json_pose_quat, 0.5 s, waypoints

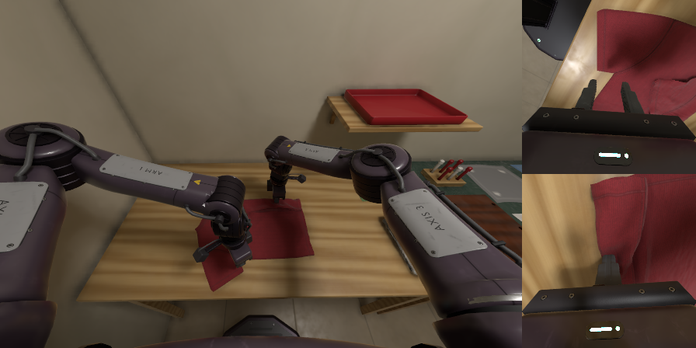R 594 -68 19, 0 0 -100, -100 0 0, 0. L 338 71 82, 0 0 -100, 86 51 0, 40. Base. Head 0 45. Camera 138 1 642, 70 0 -71, 0 -100 0
{"right": {"position": [0.594, -0.068, 0.019], "rotation": [0.001, -0.708, 0.706, 0.001], "gripper": 0.000}, "left": {"position": [0.338, 0.071, 0.082], "rotation": [0.000, 0.493, 0.870, 0.001], "gripper": 0.040}, "base": [0.000, 0.000, 0.000], "head": [0.001, 0.787]}

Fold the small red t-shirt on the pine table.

{"right": {"position": [0.589, -0.071, 0.046], "rotation": [0.001, -0.709, 0.705, 0.001], "gripper": 0.015}, "left": {"position": [0.334, 0.074, 0.082], "rotation": [0.000, 0.488, 0.873, 0.000]}}
